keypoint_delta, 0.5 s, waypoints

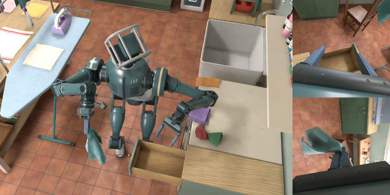R -283 1198 726, -6 72 -69, -4 -70 -72, 4. L 109 1409 799, -49 67 -56, -75 0 66, 90. Base. Camera 2458, 0 79 61, 100 0 0

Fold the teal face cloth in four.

R500500500500503504500496497 L500500500500500500500500500 B500500691
